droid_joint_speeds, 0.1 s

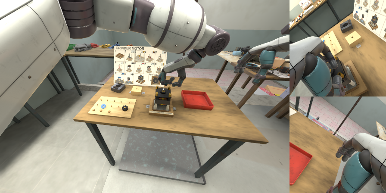R joints -12 105 64 108 83 -70 37, 726 -449 219, -1 0 -100, 100 -5 -1, 90, tips 22 3 153, 34 113 155, 9 113 154. L joints 152 2 -110 84 105 -110 158, 721 -95 141, 0 0 -100, -8 -100 0, 10, tips 24 -37 133, 27 -80 135, 9 -54 93. Torso joints 277. Base. Head 4 38. Camera 265 6 419, 79 6 -61, 7 -100 0

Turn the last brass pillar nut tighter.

[0.00, -0.01, 0.00, 0.01, 0.00, 0.00, 0.00, 0.24, 0.000, 0.000, 0.000, 0.000, 0.000, 0.000, 0.000, 0.000, 0.000, -0.06, 0.00, -0.02, 0.05, -0.04, 0.04, 0.06, 0.92, 0.000, 0.000, 0.000, 0.000, 0.000, 0.000, 0.000, 0.000, 0.000, 0.000, 0.000, 0.000, 0.00, 0.00, 0.00]
